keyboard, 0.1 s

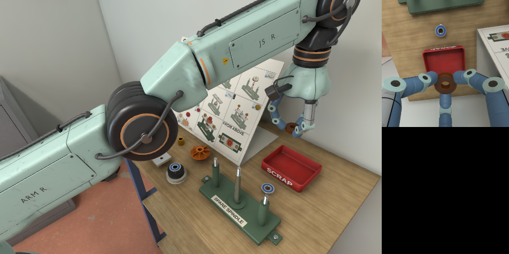R 205 318 406, -1 100 0, -2 0 100, 25, tips 0 -21 145, 18 10 145, -17 10 145. Base. Camera 486, -5 59 80, 100 9 0

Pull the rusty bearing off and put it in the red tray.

> x15
